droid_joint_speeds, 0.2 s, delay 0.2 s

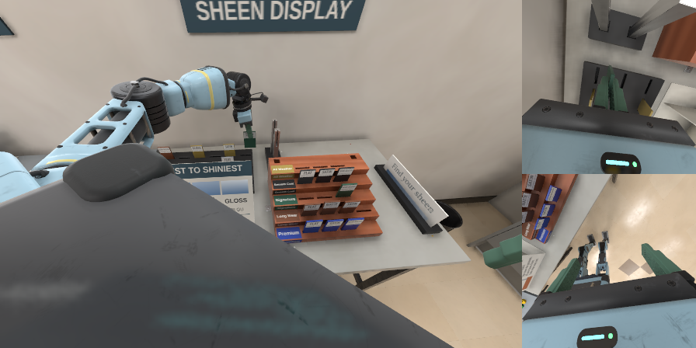R joints 114 56 -80 126 -68 103 -107, 317 -235 344, 0 0 -100, 1 -100 0, 110. L joints 97 48 -97 58 -80 76 -43, 580 429 160, 11 -13 -99, -79 -61 -1, 5. Torso joints 515. Base. Head 33 47. Camera 81 44 589, 57 38 -73, 55 -83 0

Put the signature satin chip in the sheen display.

[0.00, 0.00, 0.00, 0.00, 0.00, 0.00, 0.00, 0.00, 0.19, -0.15, 0.07, 0.62, -0.08, 0.13, 0.80, 1.00, 0.000, 0.000, 0.000, 0.00, 0.00, 0.00]
